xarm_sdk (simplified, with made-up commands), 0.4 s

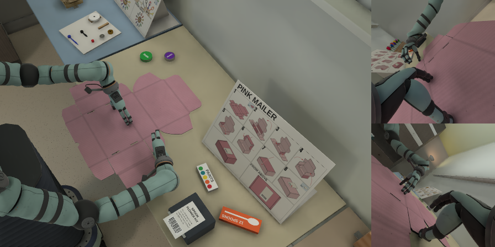R 577 -179 35, 27 65 -71, 26 66 71, 49, tips 11 6 104, 18 67 105, 3 68 105. L 526 20 13, 1 -3 -100, -14 99 -3, 81, tips 13 11 102, 18 -89 104, 4 -90 105. Base. Camera 289 -826 1207, 30 47 -83, 84 -54 0
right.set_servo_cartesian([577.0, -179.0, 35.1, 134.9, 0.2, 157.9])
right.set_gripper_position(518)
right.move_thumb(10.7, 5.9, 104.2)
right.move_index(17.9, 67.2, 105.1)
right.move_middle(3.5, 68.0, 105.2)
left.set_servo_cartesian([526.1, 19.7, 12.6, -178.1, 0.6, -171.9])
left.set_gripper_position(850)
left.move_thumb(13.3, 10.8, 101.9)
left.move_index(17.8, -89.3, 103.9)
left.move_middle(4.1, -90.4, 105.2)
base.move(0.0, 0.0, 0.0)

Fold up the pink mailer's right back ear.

right.set_servo_cartesian([579.7, -168.2, 52.6, 141.9, -0.3, 158.0])
right.set_gripper_position(383)
right.move_thumb(16.8, 15.7, 104.6)
right.move_index(17.9, 67.1, 105.5)
right.move_middle(3.4, 68.2, 105.4)
left.set_servo_cartesian([525.0, 20.0, -1.5, -178.8, -0.1, -172.0])
left.set_gripper_position(771)
left.move_thumb(15.4, 5.4, 102.6)
left.move_index(17.7, -90.0, 103.8)
left.move_middle(5.2, -92.0, 106.0)
base.move(-0.2, 0.0, 0.0)
